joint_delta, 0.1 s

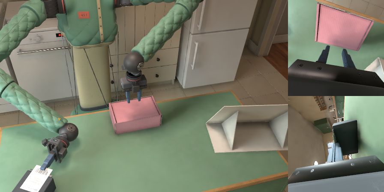R joints 82 39 -112 87 -8 -86 27, 999 -362 75, 82 -57 1, 0 0 -100, 0. L joints 114 27 -122 97 110 -69 60, 810 76 189, 0 0 -100, 1 100 0, 40. Torso joints 721. Base. Camera 1786 -204 1092, -71 24 -66, 30 95 3

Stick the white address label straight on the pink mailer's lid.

R507506505514505496489499 L500500500500500500500500 B500500500
